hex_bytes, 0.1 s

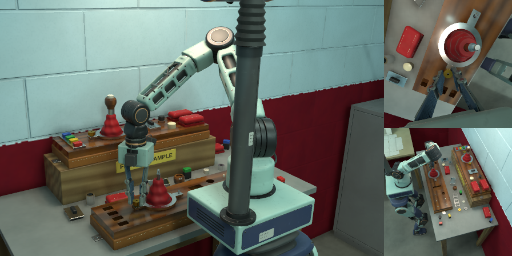R -157 651 1235, 0 100 0, 97 0 -26, 25. Base. Camera 751, 1 32 95, 100 -3 0

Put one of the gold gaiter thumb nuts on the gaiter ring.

8008008008017F89CBDD2800800800
